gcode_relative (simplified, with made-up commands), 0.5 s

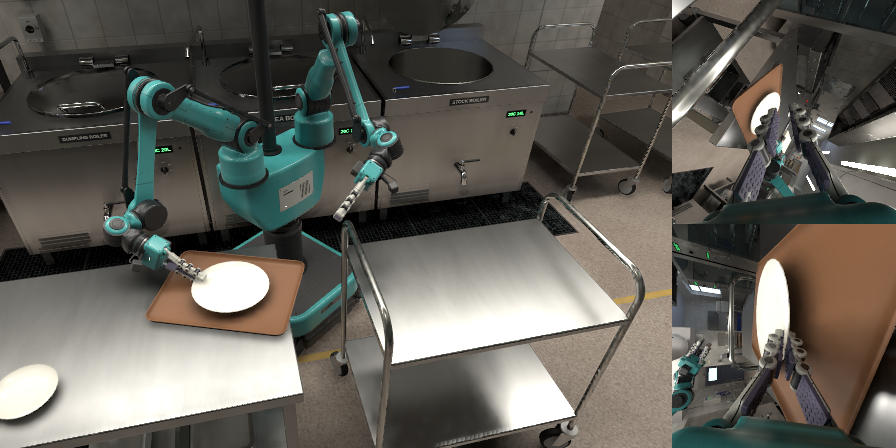R 300 -573 773, 83 37 -41, -38 -17 -91, 3. L 529 -241 920, 6 -91 -40, 52 -31 79, 17. Camera 1221 -1054 1699, -52 60 -61, 75 66 0

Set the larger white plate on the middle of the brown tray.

T1 G91 G1 X0.0 Y0.0 Z0.0 A0.2 B0.6 C0.1 S18.8
T2 G91 G1 X0.0 Y-0.1 Z0.7
